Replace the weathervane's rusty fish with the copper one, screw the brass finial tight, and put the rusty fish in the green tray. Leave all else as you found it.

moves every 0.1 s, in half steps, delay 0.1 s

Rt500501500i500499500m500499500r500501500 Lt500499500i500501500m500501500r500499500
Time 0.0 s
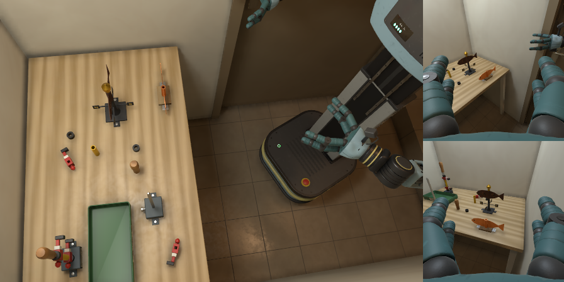C569 R544740463410507457457496590112t519434631i519566631m481566631r481434631e669724479 L591717350423507564564505577112t519566631i519434631m481434631r481566631e707729320

R497500491505498502500t500512500i500488500m500488500r500512500 L499506492496496499500t500488500i500512500m500512500r500488500
R486502473513494506500 L494518477487488500500
R472502446527488511500t500511500i500489500m500489500r500511500 L486534454475478501500t500489500i500511500m500511500r500489500
R458502419541482519500t500510499i500490499m500490499r500510499 L479548429463466503500t500489500i500511500m500511500r500489500
R447496396555478529500t500511500i500490500m500490500r500510500 L475554403449458506500t500489500i500511500m500511500r500489500
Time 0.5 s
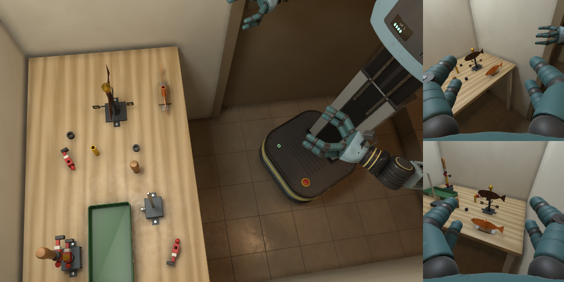C569 R541741458411508454454487588091t519447631i519554632m481554632r481446632e666726480 L589720345419512557558511581092t519554631i519446631m481446631r481554631e708729319

R439488378567476538500t500511500i500489500m500489500r500511500e416532537 L476554381438450510500t500489500i500511500m500511500r500489500
R437476367575476548500t500512500i500489500m500489500r500511500e402532535 L482542368427450516500t500489500i500511500m500511500r500489500
R440464364580478556500t500512500i500489500m500489500r500511500 L490526365421452522500t500489500i500511500m500511500r500489500
R446452368581480564500t500511500i500489500m500489500r500511500 L495506374416458526500t500489500i500511500m500511500r500489500
R454442372579484571500t500505500i500490500m500490500r500510500 L502486387415462531500t500488500i500511500m500511500r500489500
